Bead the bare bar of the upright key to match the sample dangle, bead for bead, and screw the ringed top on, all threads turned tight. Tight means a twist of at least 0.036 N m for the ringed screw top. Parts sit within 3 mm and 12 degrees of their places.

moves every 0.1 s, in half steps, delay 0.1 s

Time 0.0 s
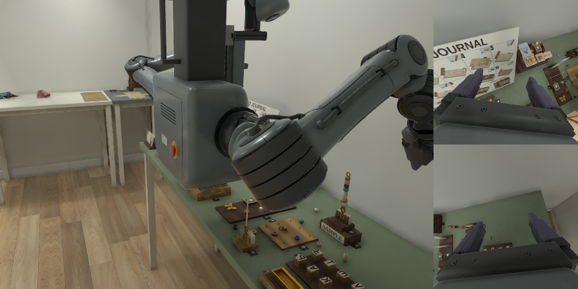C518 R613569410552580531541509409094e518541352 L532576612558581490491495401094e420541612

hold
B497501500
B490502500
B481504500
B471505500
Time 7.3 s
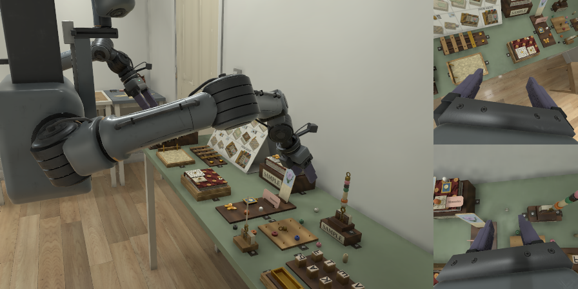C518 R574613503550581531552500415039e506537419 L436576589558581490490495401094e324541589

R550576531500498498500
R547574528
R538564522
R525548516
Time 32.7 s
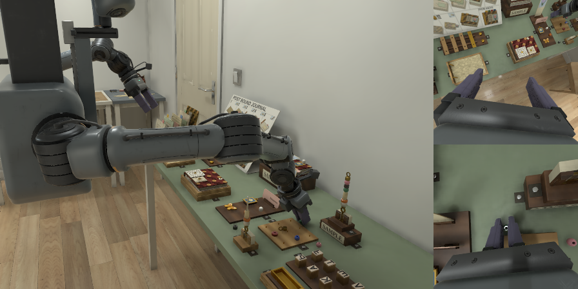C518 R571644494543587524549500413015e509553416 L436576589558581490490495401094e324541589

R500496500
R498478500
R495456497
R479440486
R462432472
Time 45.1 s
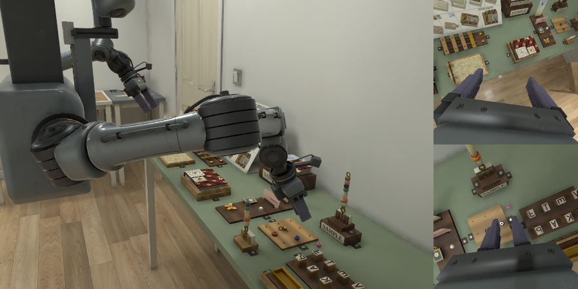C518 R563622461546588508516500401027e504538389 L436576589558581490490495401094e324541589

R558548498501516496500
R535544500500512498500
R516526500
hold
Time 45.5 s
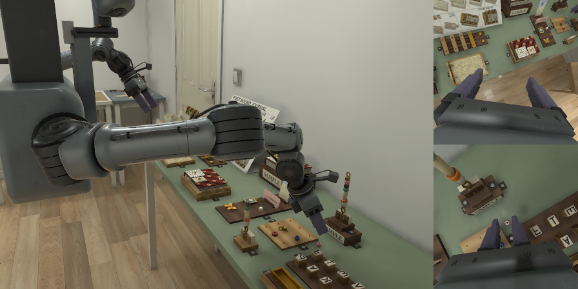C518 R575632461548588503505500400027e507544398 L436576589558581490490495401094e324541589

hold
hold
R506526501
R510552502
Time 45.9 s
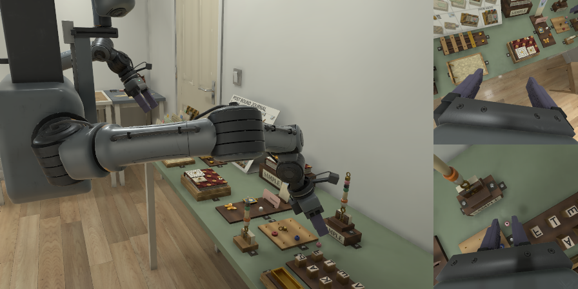C518 R575633460548588503505500400027e508545398 L436576589558581490490495401094e324541589

R508552502
R506534501
R502518499
hold
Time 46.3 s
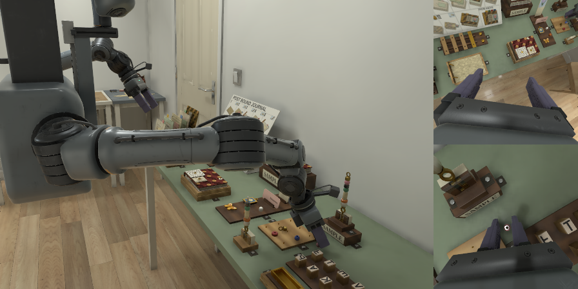C518 R577643461548588503505500400027e509551401 L436576589558581490490495401094e324541589

R500500500
hold
hold
R500500500
R500500500500500500484
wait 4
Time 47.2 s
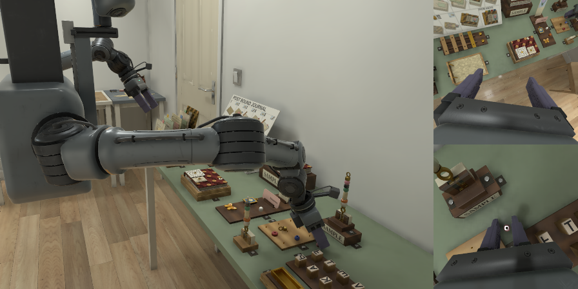C518 R577643461548588503505500400015e509551401 L436576589558581490490495401094e324541589

hold
R498486500500498500500
R498462500500496500500
R485438500500492500500
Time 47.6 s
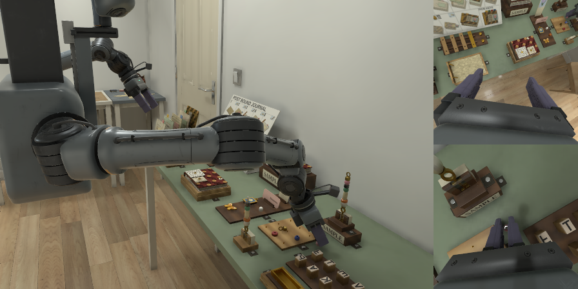C518 R576639461548588504507500400015e508549400 L436576589558581490490495401094e324541589

R462422503500486502500e484452463
R439420503500482502500e480448456
R423428502500482502500
R415438502500480502500
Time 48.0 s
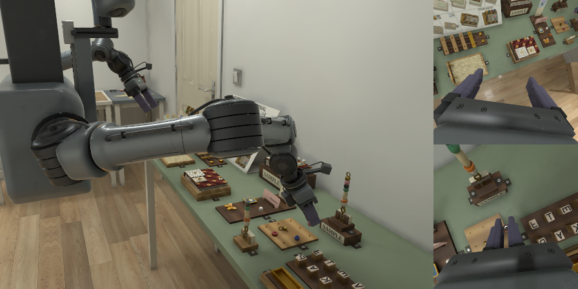C518 R564622461547588509519500402015e504539390 L436576589558581490490495401094e324541589

R409444502500480502500
R406448503500482500500
R404452503500482500500e476472463
R403454502500480502500e477474469
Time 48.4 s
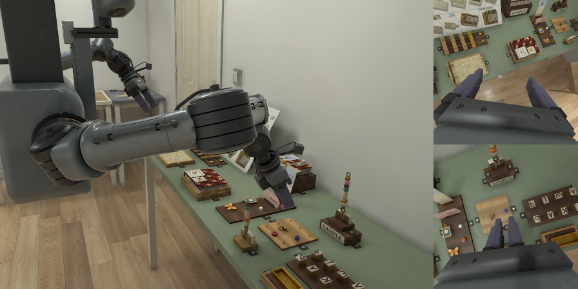C518 R547611462546588515532500405015e501535382 L436576589558581490490495401094e324541589

R403456502500480502500e478478472
R417466502500484500500e481480477
R437480503500488500500
R462492503
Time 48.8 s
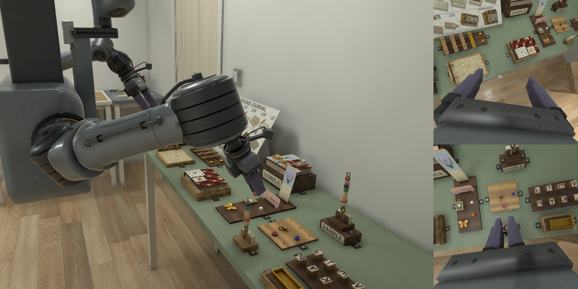C518 R527603462544587521544500410015e496529376 L436576589558581490490495401094e324541589

R485498500
R498500500500498500500
hold
hold
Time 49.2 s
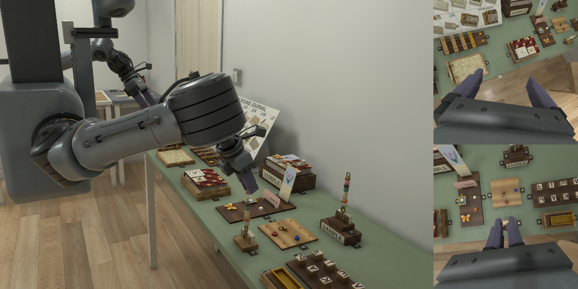C518 R524602462543588522546500411015e495529375 L436576589558581490490495401094e324541589

R498504500
R498506500
R500508500
R500510502
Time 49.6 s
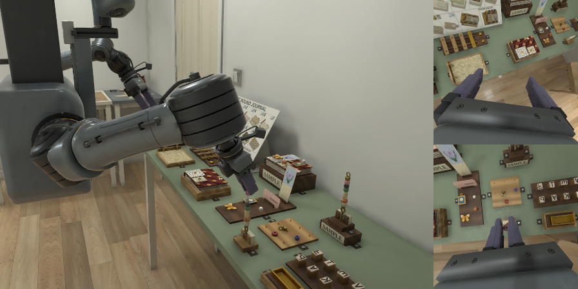C518 R524603462543588522546500411015e495529375 L436576589558581490490495401094e324541589

R500516502
R500522500
R500520500
R500514500
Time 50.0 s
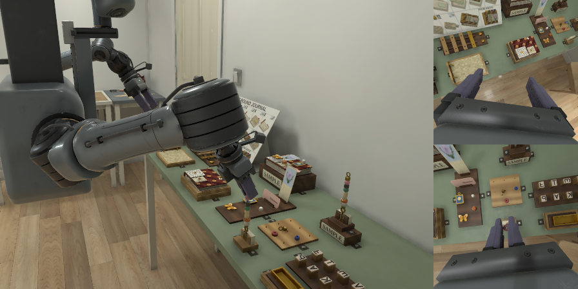C518 R524607462543588522546500411015e496531375 L436576589558581490490495401094e324541589

R500508500
hold
hold
hold
R500500500500500502511
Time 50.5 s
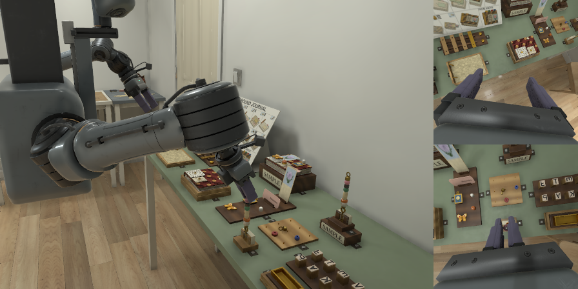C518 R524608462543587522546500411015e497532376 L436576589558581490490495401094e324541589

hold
hold
hold
hold
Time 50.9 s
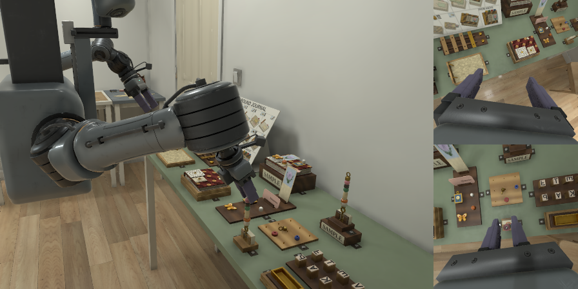C518 R524608462542588522546500411026e497532376 L436576589558581490490495401094e324541589

hold
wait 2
R502484500500502500500
R507472504500504500500
R525482515500510500500
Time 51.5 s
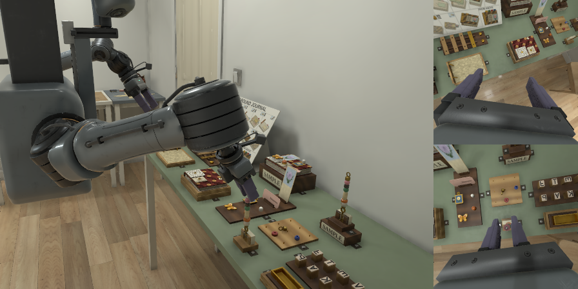C518 R524605462542588522545500410026e496530376 L436576589558581490490495401094e324541589

R545504528500516500500
R559524537498520500500e525494566
R568538542499524498500e528502579
R570548542500528498500e527512581
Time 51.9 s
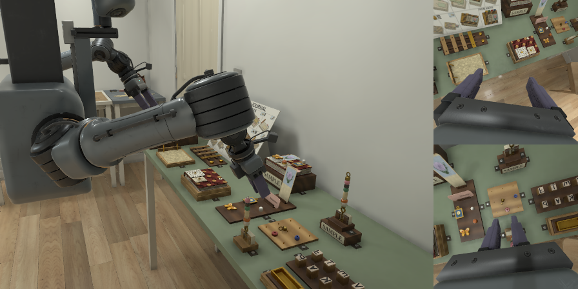C518 R535608469545588515533500406026e500529385 L436576589558581490490495401094e324541589

R565556539500528498500
R558564531501526496500
R549572525501526496500
R534568513501520496500
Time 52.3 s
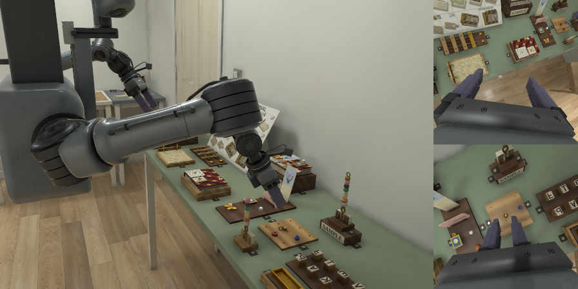C518 R548621477548587506513500401026e505534403 L436576589558581490490495401094e324541589

R519554505501514496500
R508530500500508498500
hold
hold
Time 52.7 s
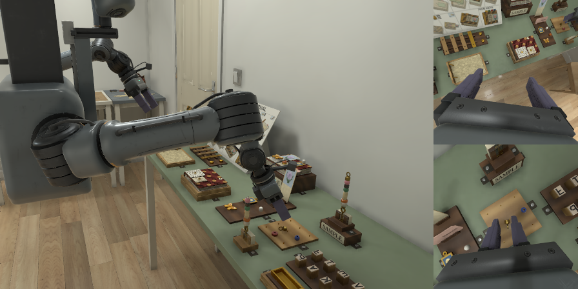C518 R552631478550586502504500400026e508541411 L436576589558581490490495401094e324541589

R500500500
R500506500
R506528500500504500500
R511548499500506500500
R508548500
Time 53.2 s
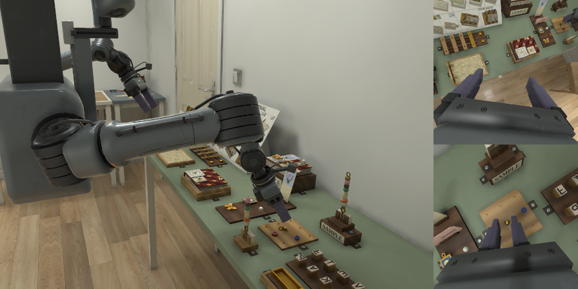C518 R553635478550586501502500400026e508544412 L436576589558581490490495401094e324541589

R506534500
R504518499
hold
hold
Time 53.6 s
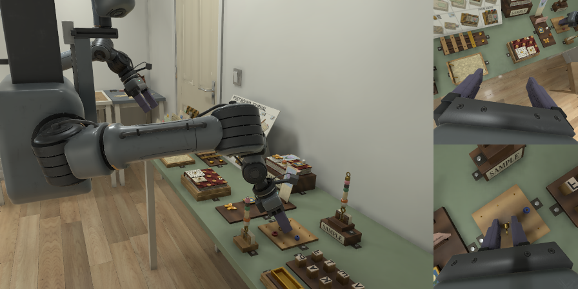C518 R554641478550586500501500400026e509547413 L436576589558581490490495401094e324541589

hold
R500500500502500500484
hold
hold
hold
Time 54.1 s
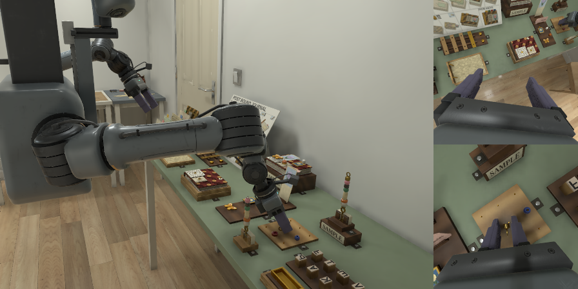C518 R555641478550587501501501400023e509547413 L436576589558581490490495401094e324541589

hold
hold
R498492500501502502500
R496476499502502507496e498484493
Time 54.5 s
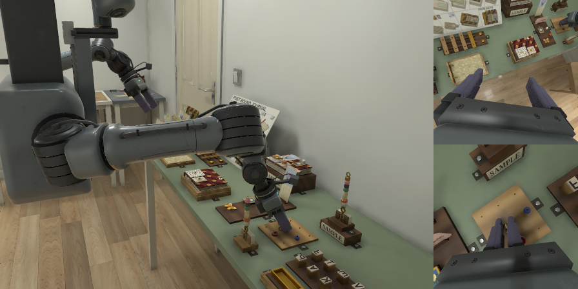C518 R554641478550587501501501400013e509547412 L436576589558581490490495401094e324541589

R494466499509504513500e496478476
R489468495516506520500
R482472491520506528500
R477472492521508532500
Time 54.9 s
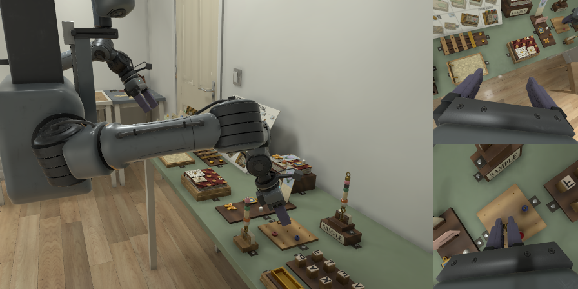C518 R552635477539592507497509400013e508544404 L436576589558581490490495401094e324541589

R475472492519508532500
R476474490519508532500
R476474488519510532500
R474474487517510533500
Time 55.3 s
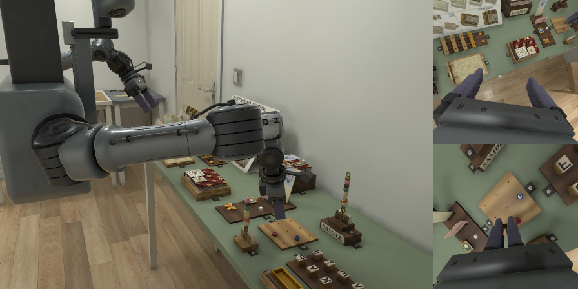C518 R547629475517597520486522403013e507544394 L436576589558581490490495401094e324541589

R474472489515508532500
R474472487514508534500
R474472487512508534500
R474474487512508534500
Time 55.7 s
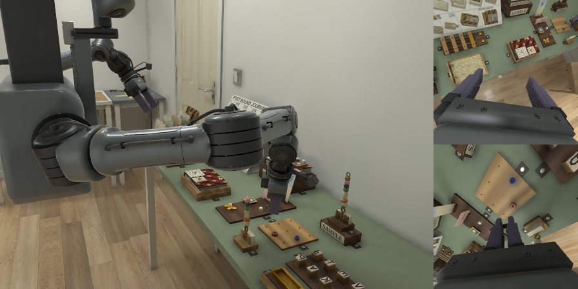C518 R542623472497596529475527407013e506545390 L436576589558581490490495401094e324541589

R474472487512510536500
R474472487510508535500
R474472487508508535500e499496498
R475472485508508535500e497488497
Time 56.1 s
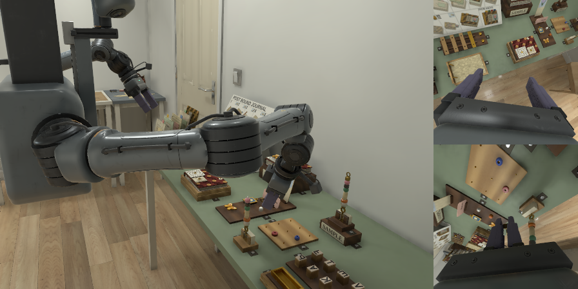C518 R536617470475589538462527412013e505546386 L436576589558581490490495401094e324541589

R475470485508506535500e496482499
R473470485507506537500e496482499
R473472485505506536500e499488506
R473472483505504536500e500490508
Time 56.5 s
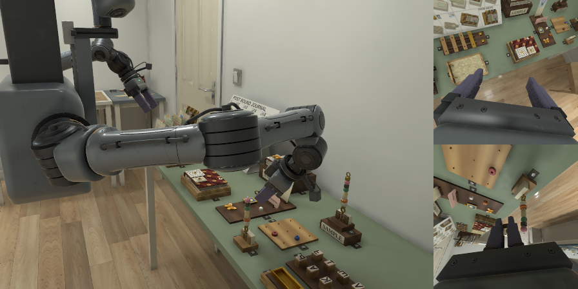C518 R530610466454577545450519415013e504543386 L436576589558581490490495401094e324541589

R471474483505502538500e501488513
R472476481503502538500e501488511
R475488484502502533500e501492511
R482504489502502525500
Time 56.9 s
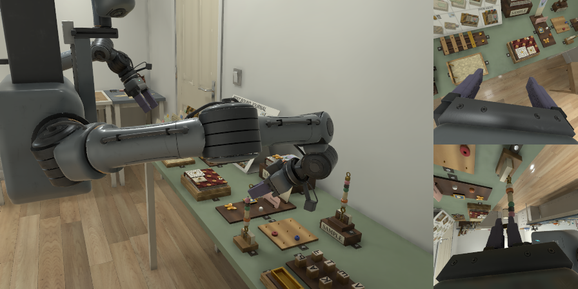C518 R524604462434557549444505417013e504540388 L436576589558581490490495401094e324541589

R491510496500500516500
R496506499500500508500
hold
hold
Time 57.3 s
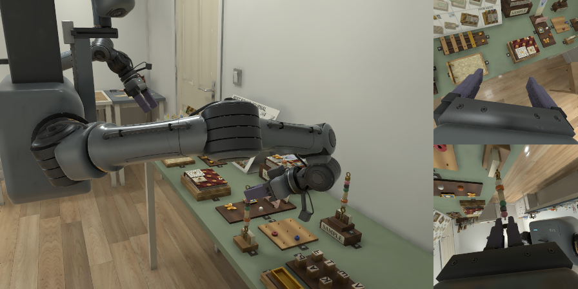C518 R522605461429550549443500418013e505541390 L436576589558581490490495401094e324541589

hold
R502504499500500498500
R502508499
R500510498
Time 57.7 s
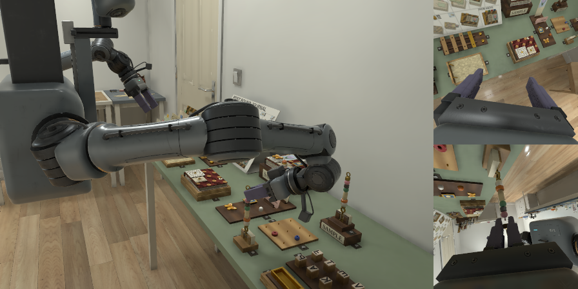C518 R522606461429550549443500418013e505542389 L436576589558581490490495401094e324541589

R500510500
R500510500
R500508500
R500504500
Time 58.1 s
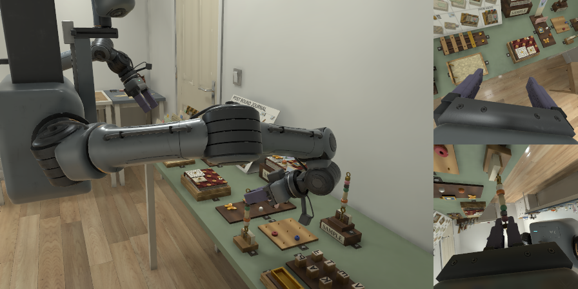C518 R522608460429550549443500418013e505543389 L436576589558581490490495401094e324541589

R500502500
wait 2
R500502500499500498511
hold
R500502500500500500500
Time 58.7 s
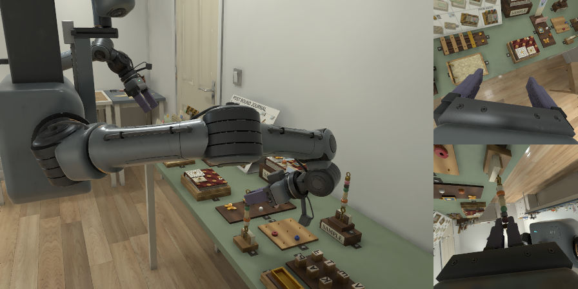C518 R522608461429551549443500418013e505543389 L436576589558581490490495401094e324541589

hold
hold
hold
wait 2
R500498500492500490500
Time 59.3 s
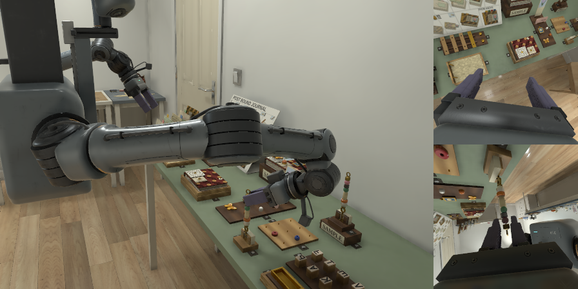C518 R522609461429551549443500418024e505543389 L436576589558581490490495401094e324541589

R500498500484500480500
R500498500482500473500
R500500498481500470500
R500498498481500470500
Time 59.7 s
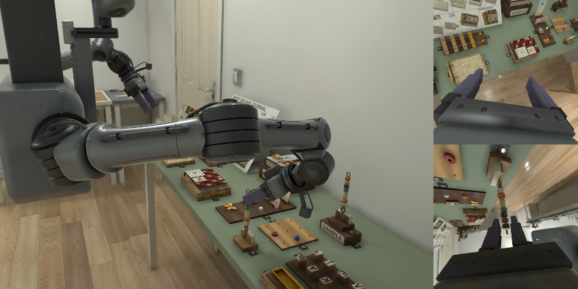C518 R522608461437564544443500418024e504541386 L436576589558581490490495401094e324541589

R500498500481500470500
R500498502479500470500
R500498500478500472500
R500498500480500472500
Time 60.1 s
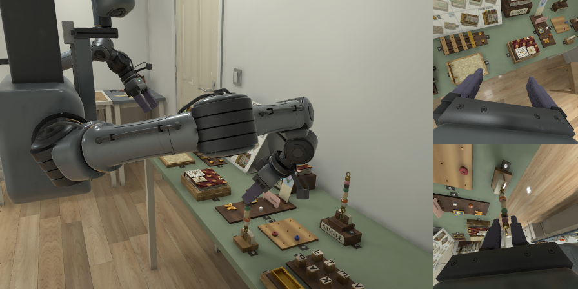C518 R522608460456584531443500418024e501535384 L436576589558581490490495401094e324541589

R500498502481500470500
R498498501479500470500
R498500500478500472500e493466519
R500500500479500470500e490456524
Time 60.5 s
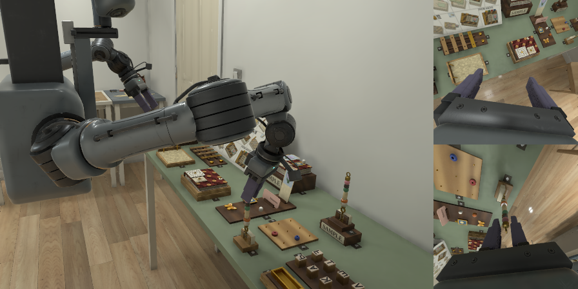C518 R522608461474595519443500418024e500531385 L436576589558581490490495401094e324541589

R500500500481500470500e487454528
R498500501482500475500
R498500500484494480500
R500500500493466488500
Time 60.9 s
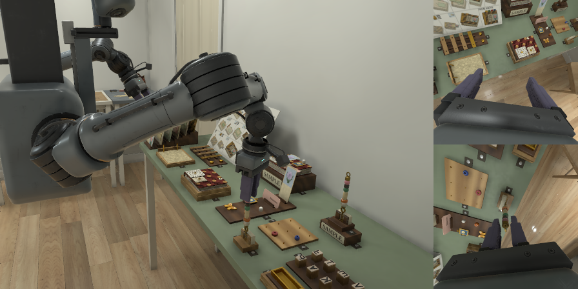C518 R522608461497600502443500418024e498521392 L436576589558581490490495401094e324541589

R500500500499436496500
R500500500500414500500e492484506
R500500500500400500500
R500498500500396500500
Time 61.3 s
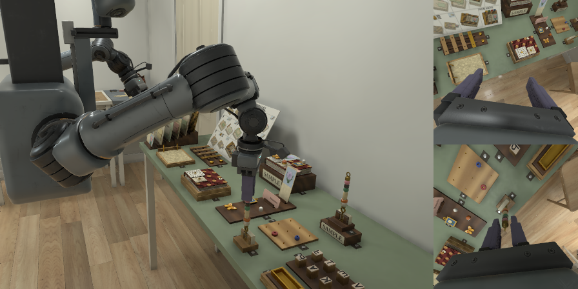C518 R522608461500600500493500400024e496518393 L436576589558581490490495401094e324541589

R500500500500396500500
R500500500500396500500
R500500500500394500500
R500500500500394500500
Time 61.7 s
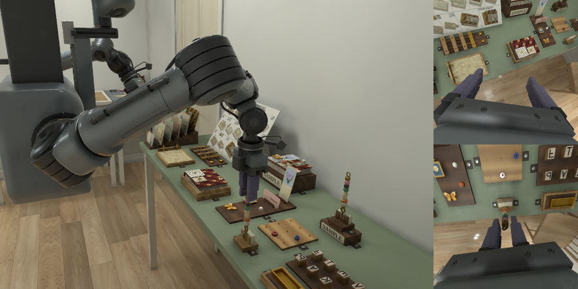C518 R522608461500600500558500419024e496516394 L436576589558581490490495401094e324541589

R500500500500398500500
R500500500500408500500
R500500500500422500500e500502498
R500500500500454500500
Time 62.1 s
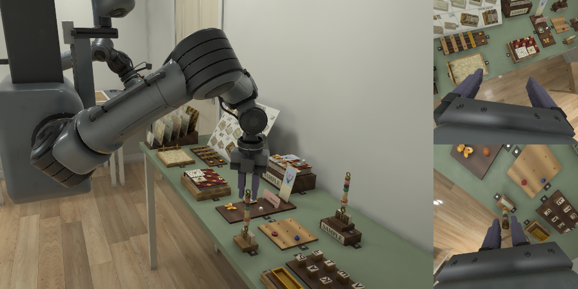C518 R522608461500600500598500482024e494514395 L436576589558581490490495401094e324541589

R500500500
R500500500500498500500
hold
hold
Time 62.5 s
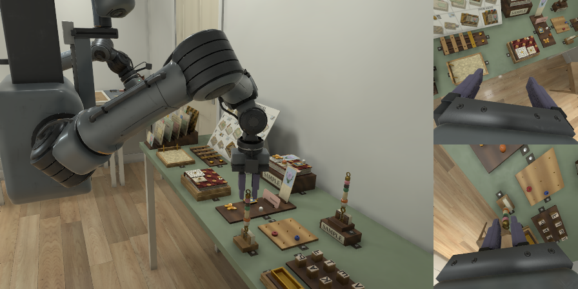C518 R522608461500600500600500503024e495515395 L436576589558581490490495401094e324541589

R500500500500500500484
hold
hold
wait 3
R500500500500506500500
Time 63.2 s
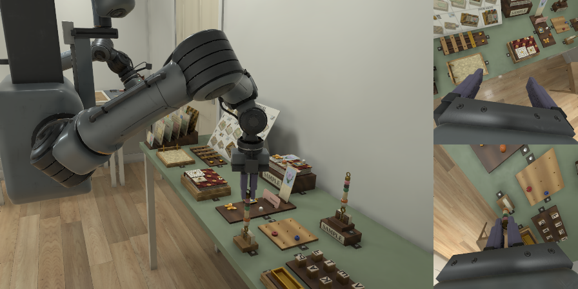C518 R522608461500600500600500503013e495515395 L436576589558581490490495401094e324541589

R500500500500532500500
R502500500500564500500
R501500502500584500500
R501500502500594500500
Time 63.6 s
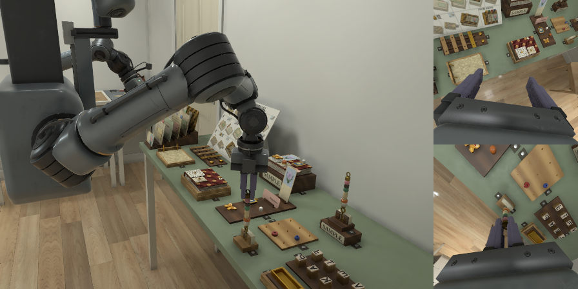C518 R522608461500600500598500478013e495516394 L436576589558581490490495401094e324541589

R500500500500600500500e507512496
R500500500500602500500
R500500500500602500500
R500500500500600500500e502508499
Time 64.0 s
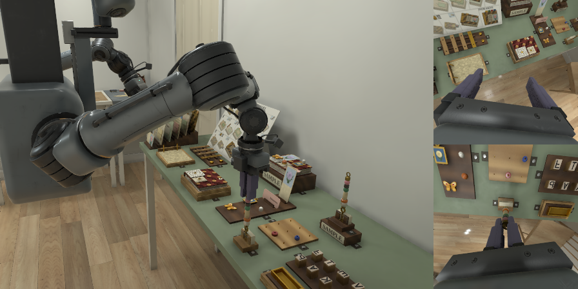C518 R522608461500600500548500412013e498521393 L436576589558581490490495401094e324541589

R500500500500600500500e495492503
R500500500500600500500
R500500500500600500500e504506499
R500500500500602500500e500498502
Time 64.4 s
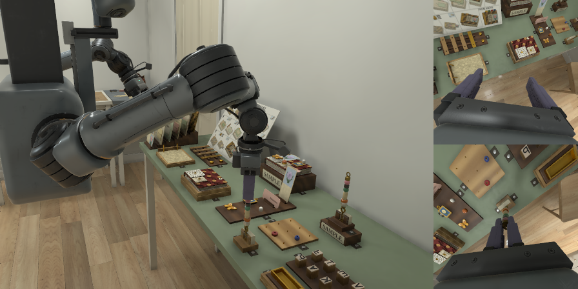C518 R522608461500600500474500404013e498521393 L436576589558581490490495401094e324541589

R500500500500602500500e497492503
R500500500500600500500
R500500500500600500500e502506500
R500500500500602500500e497494503
